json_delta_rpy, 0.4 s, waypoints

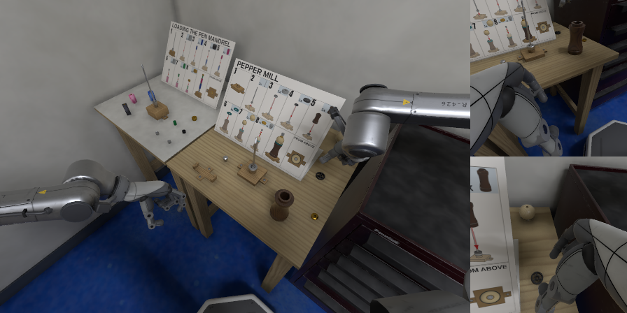R 513 -351 127, 31 26 -92, 26 -95 -18, 28, tips 15 20 122, 16 81 124, 6 47 80, -11 44 71. L 400 144 63, -39 -28 -88, -59 81 0, 27, tips 15 -21 122, 17 -81 123, 7 -47 80, -11 -43 71. Base. Camera 132 -9 625, 64 -7 -76, -11 -99 0

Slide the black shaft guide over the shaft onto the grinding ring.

{"right": {"position": {"x": 8.3, "y": -16.8, "z": -2.4}, "rotation": {"roll": -10.8, "pitch": -0.1, "yaw": 4.3}, "thumb": {"thumb_x": -0.3, "thumb_y": 0.3, "thumb_z": 0.8}, "index": {"index_x": -0.5, "index_y": 0.0, "index_z": 0.0}, "middle": {"middle_x": 0.5, "middle_y": -0.1, "middle_z": 0.8}, "ring": {"ring_x": 0.0, "ring_y": 0.0, "ring_z": -0.1}}, "left": {"position": {"x": 0.1, "y": 0.1, "z": 0.0}, "grip": 0.27, "thumb": {"thumb_x": 0.0, "thumb_y": 0.7, "thumb_z": 0.0}, "index": {"index_x": -0.1, "index_y": -0.5, "index_z": 0.3}, "middle": {"middle_x": 0.0, "middle_y": 0.0, "middle_z": 0.1}, "ring": {"ring_x": 0.0, "ring_y": 0.1, "ring_z": 0.0}}, "base": {"forward": -0.1, "left": -0.1, "turn_left": 0.0}}
